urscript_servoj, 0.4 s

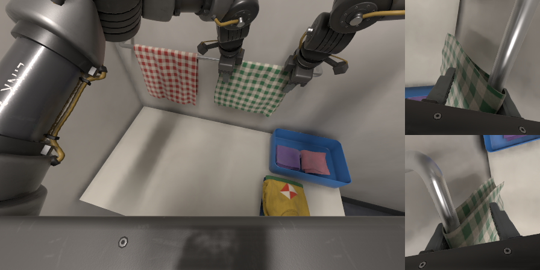R joints 128 35 -126 111 -66 -1 87, 585 -310 417, 41 -12 -91, -87 25 -42, 54. L joints 116 -15 -115 62 -61 14 67, 645 -97 417, 41 -11 -91, 87 -25 42, 54. Torso joints 855. Base. Head 0 56. Camera 123 0 759, 56 0 -83, 0 -100 0
servoj([2.2328, 0.6153, -2.1992, 1.9321, -1.1585, -0.0163, 1.5128]) # right
rq_move(130) # right
servoj([2.0202, -0.2627, -2.0146, 1.0907, -1.0601, 0.2435, 1.1664]) # left
rq_move(130) # left
set_torso([0.855])
set_base([0.000, 0.000, 0.0000])
set_head([0.0007, 0.9767])

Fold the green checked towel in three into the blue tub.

servoj([2.1981, 0.6143, -2.2043, 1.9157, -1.1419, -0.0449, 1.5018]) # right
rq_move(131) # right
servoj([1.9897, -0.2726, -2.0301, 1.0652, -1.0450, 0.2306, 1.1555]) # left
rq_move(131) # left
set_base([0.000, 0.000, -0.0001])
